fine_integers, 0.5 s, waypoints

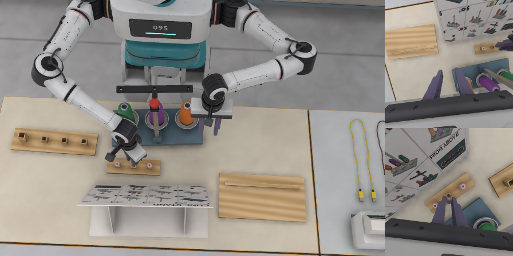R 488 -88 76, 0 0 -100, -70 -71 0, 16. L 434 177 248, 9 0 -100, 1 -100 0, 36. Base. Camera 1084 93 1677, -42 2 -91, -4 100 4
48824,-8799,7636,-29053,11907,8,1634,43444,17657,24793,-31363,-154,-1440,3572,0,0,0

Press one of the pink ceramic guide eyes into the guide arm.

41392,-8395,24112,-29053,11905,11,1034,43441,17658,24797,-31364,-155,-1445,3572,-10,-1,1
